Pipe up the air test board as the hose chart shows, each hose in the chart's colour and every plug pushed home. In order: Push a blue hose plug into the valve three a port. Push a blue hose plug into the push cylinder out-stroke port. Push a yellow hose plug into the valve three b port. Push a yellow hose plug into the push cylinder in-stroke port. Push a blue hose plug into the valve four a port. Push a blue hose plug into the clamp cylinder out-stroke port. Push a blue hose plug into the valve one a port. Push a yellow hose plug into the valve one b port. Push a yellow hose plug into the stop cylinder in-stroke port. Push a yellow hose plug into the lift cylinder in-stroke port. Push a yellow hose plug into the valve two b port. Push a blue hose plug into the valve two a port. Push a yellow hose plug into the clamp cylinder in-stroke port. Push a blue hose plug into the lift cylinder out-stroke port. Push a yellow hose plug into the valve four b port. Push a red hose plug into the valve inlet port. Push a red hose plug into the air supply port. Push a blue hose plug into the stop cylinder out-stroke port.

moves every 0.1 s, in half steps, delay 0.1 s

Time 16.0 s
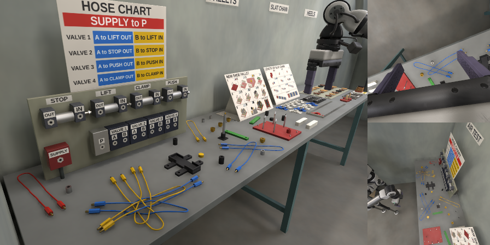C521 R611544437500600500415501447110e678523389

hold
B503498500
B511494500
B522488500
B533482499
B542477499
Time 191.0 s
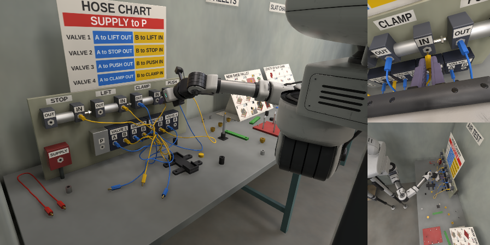C521 R477570487442548566575500566011e600551434

R492500508
R491500510
R490502514502500501500
R483502518504500501500
R482504520503500503500
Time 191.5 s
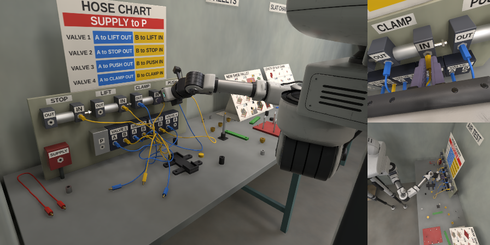C521 R475570489442548566575500566011e598551435

R480504521
R483504518
hold
R494502509502500501500
R501500498500500500500
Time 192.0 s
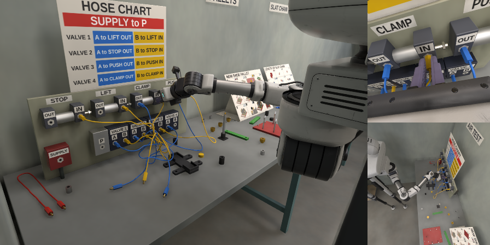C521 R474570491442548566575500566011e596551436

R503498497
hold
hold
R501498496498500499516
hold
hold
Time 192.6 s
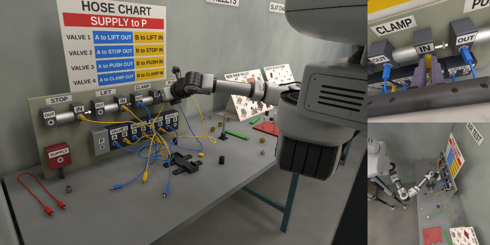C521 R474570491442548566575500566011e596551436

hold
hold
hold
hold
hold
R509492490e507488496
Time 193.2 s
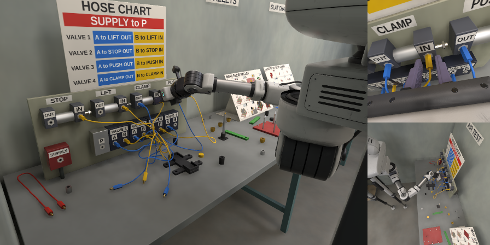C521 R474570490442548566575500566027e597551436

R521484477e522480489
R535470454501498498500
R543462433499494498500
R530468406497482495500
R509480384494468492506
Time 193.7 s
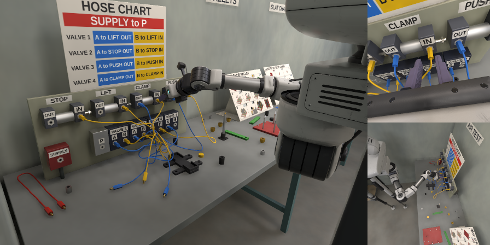C521 R481564481441549565574499568027e604546432

R488494368493458488500e526466480
R477506363492452485500e511470489
R464524366490446485500e491482502
R454544373492444483500e473496515
R447562384495444482500e453508529
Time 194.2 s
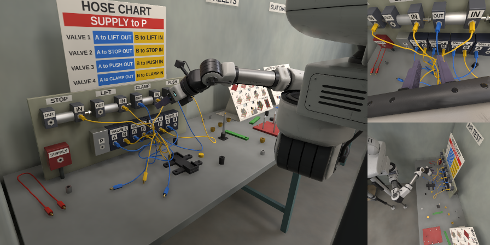C521 R477564448428559537544498590033e609540428

R443576396495444482500e439518535
R440586407496446484500
R441594418498450485500
R444602431498454485500
R450606447499460487500
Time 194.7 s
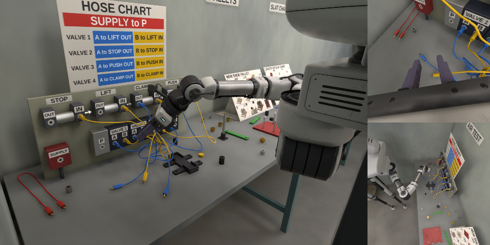C521 R462585422430571499496498600033e593545437

R461610475501472490500
R473606499500482494500
R485580510499490498500
R493550511501496498500
R498522506
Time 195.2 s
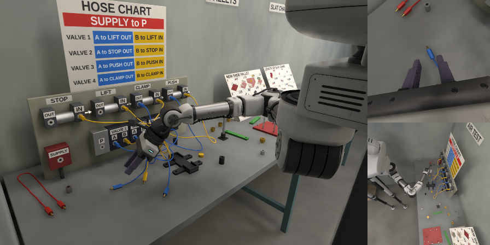C521 R453611416438576482473500596033e578558441

R499508502
hold
hold
R494508498
R486516496
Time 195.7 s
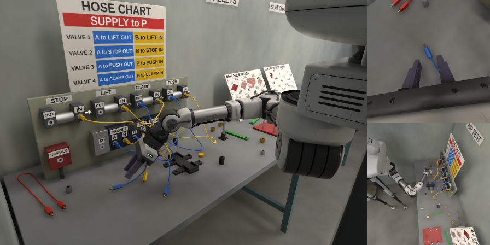C521 R452614417439577483472500596033e577559441

R483522495499498502500
R481524493
R479528492
R477532494
R477528494
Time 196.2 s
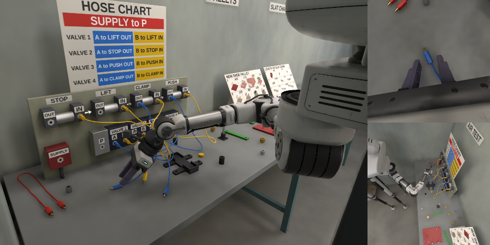C521 R448621415438576482471500596033e572563442

R481524495
R489514495
hold
hold
R502500501500500500467
hold
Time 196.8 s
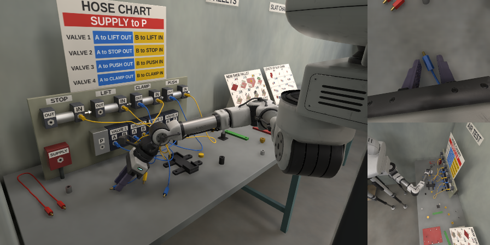C521 R444625414438576482471500596033e568566442

R500500500
hold
hold
hold
hold
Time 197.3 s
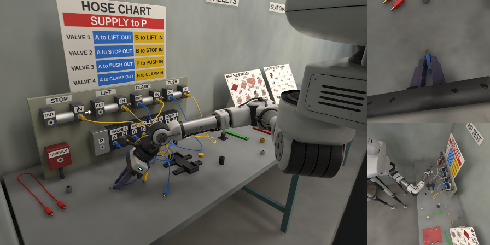C521 R444625414438576482471500596012e568566442

hold
R502486501
R505468504500502500500
R505440505500512500500
R503422505500524500500
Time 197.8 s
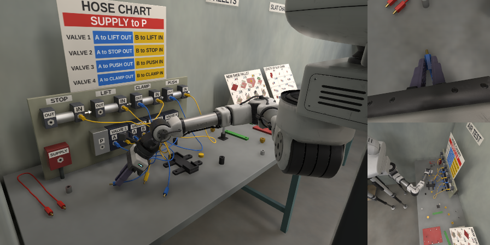C521 R445621415438576483473500596012e569564442

R500410508500540500500
R497408512500554500500
R493406517500560500500
R492408521500562500500
R495410528500562500500
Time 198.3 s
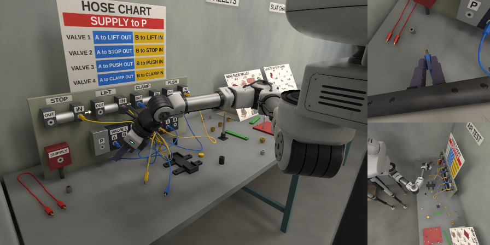C521 R444596418436576510515500599012e568551443

R495410532500562500500
R494408538502562501500
R489410541502562501500
R475418555500552500500
R459434566500540500500
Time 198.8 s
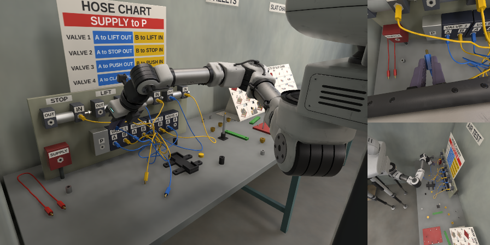C521 R442572427450575543565500576012e555534440

R454472564500522500500
R454504554502508501500
R464520542
R474520528
R486512513
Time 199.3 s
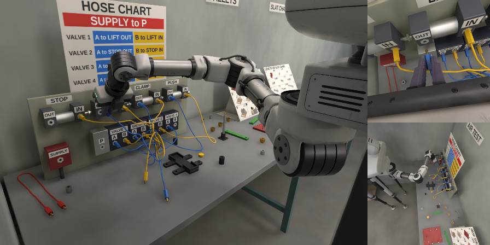C521 R432569442457575550575500566012e544531438

hold
hold
hold
R494502507
R491502512
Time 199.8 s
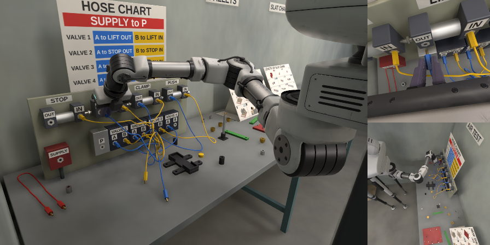C521 R431570443457575550575500566012e543532438

R491500512499500502500
R492498508
R492498508
R489500509
R489502511502500501500
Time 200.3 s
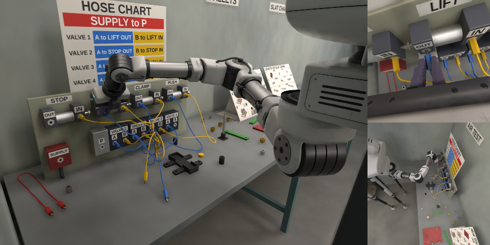C521 R429570445456575549575501566012e542533438

R485504517505500504500
R483504518
R482506520505500505500
R482506520
R488504515501500502500
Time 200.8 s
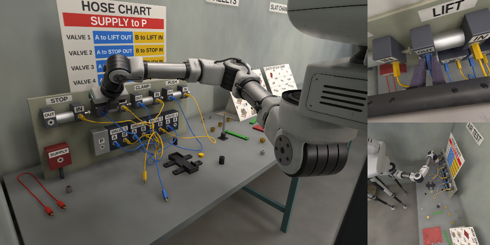C521 R427570447455574551575500566012e540533438

R494502507500500500500
R502500501498500499500
R502498499498500499500
R502498499
hold
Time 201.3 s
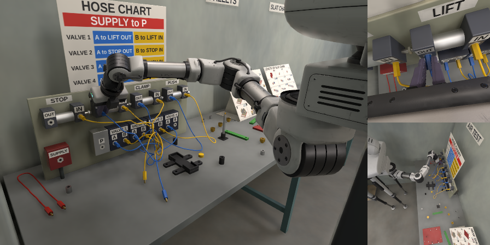C521 R427570447456575549575500566012e540533438

hold
R502500499500500500515
hold
hold
hold
hold
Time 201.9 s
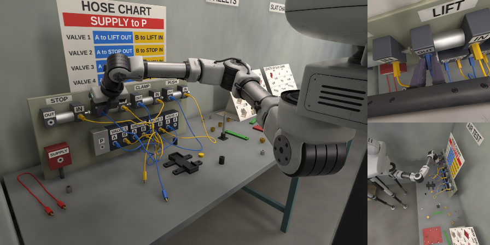C521 R427570447456575549575500566015e540533438

hold
hold
hold
R506486491
R515472481
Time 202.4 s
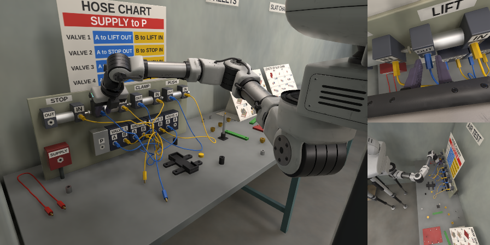C521 R427570447456575549575500566027e540533438

R532454465499496498500
R542446453497488495500
R548462447494470490500
R545490448492452485500
R544514454489442480500
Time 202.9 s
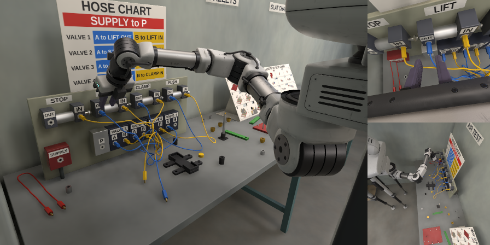C521 R435560437454578543568499574027e548528438

R540524459489438478500
R538528460491438479500
R540528461491438479500
R542528462494438478500
R541528463498440477500
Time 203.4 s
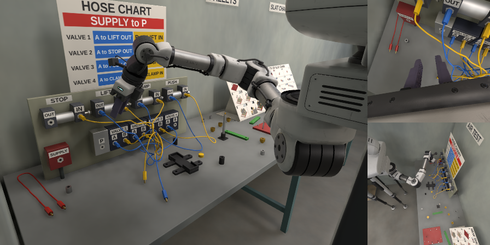C521 R446565426455589511520498598027e557535441

R540528465502440478500
R542530468504438478500
R540536476506438479500
R536544483510440480500
R531552492513440481500
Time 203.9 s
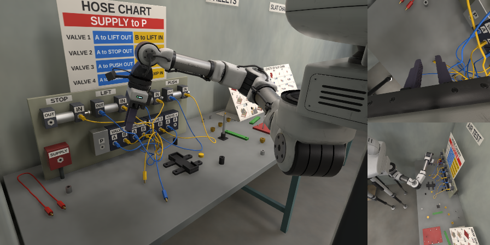C521 R457573418473596492464497593027e557540442

R527558499515440481500
R525564509517440484500
R521570514516440486500
R518574517518440486500
R516576519520440487500
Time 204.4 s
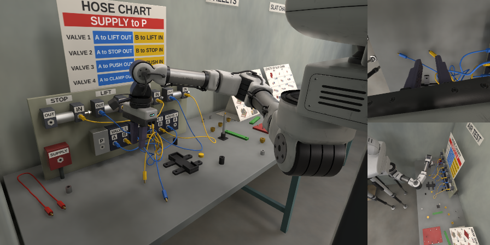C521 R464589418493600497420496560027e555545442

R513572520520442489500
R513566520517448490500
R510550515512460493500
R506530508509474496500
R501514504
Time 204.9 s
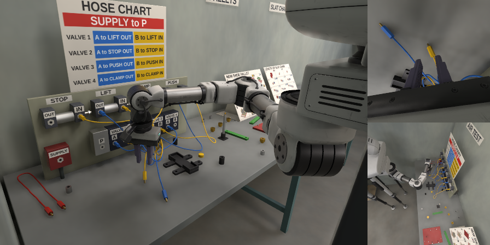C521 R468608423501599512401500513027e553549442

R499504502
hold
hold
R499508502498494499503
R497518503498488499500
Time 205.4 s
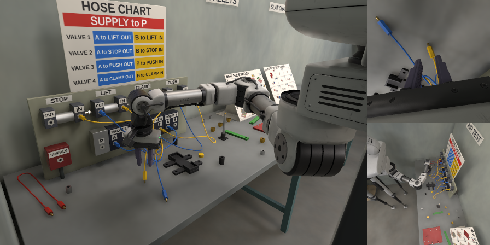C521 R468609423501599513401499510027e553549442

R495526503496484499500
R495530503496484499500
R495534505496486499500
R496538505498488499500
R499536504
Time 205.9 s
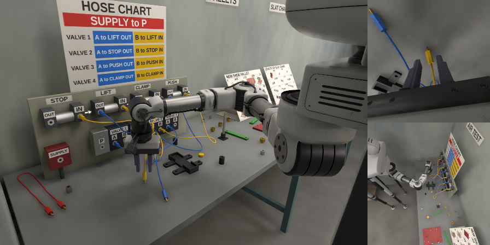C521 R467616424501600510400501497030e553552442

R499528502
R501516502
R500506500
hold
hold
R499500502499500502470
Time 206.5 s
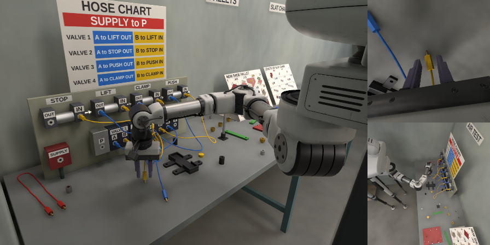C521 R466621425500599510400501495030e553555442

R498500501
hold
hold
hold
hold
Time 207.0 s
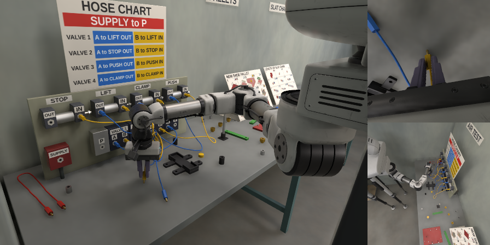C521 R466622425499600510400500495012e553556442

hold
hold
R500500500500500500512
hold
hold
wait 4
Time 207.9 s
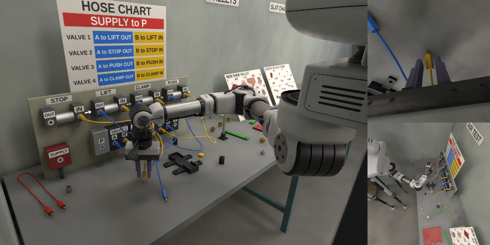C521 R466622425499600510400500495024e553556442

hold
R501486498e502498501
R501466498e504492501
R503442497499502502500
R504424499501504502500
R509412506503508505500
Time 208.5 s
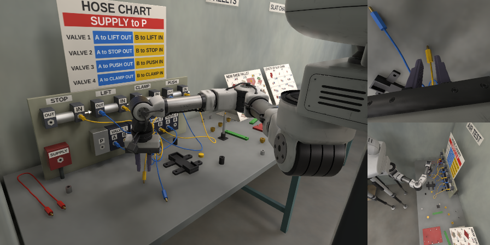C521 R467613424498600510400499496024e554553442

R514410518504514507500
R520412534507520512500
R520418547508524515500
R512438561508526515500
R501460571508526515500
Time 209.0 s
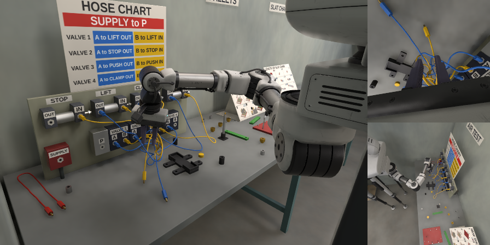C521 R471590432491598516401489512024e563542442

R496486559508518510500
R498502539507510506500
R499506518503506503500
hold
hold
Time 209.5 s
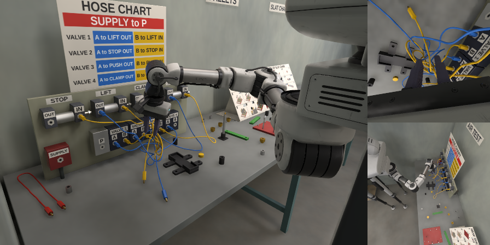C521 R471587443486596523405481523024e567540442

hold
R498510501500500500497
R497520503
R494532507
R494536509e499526504
R496534507
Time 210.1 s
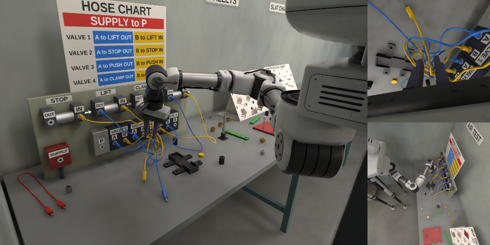C521 R470592445487596523405481523021e567542442

R496526505
hold
hold
R500500500
R500500500500500500479
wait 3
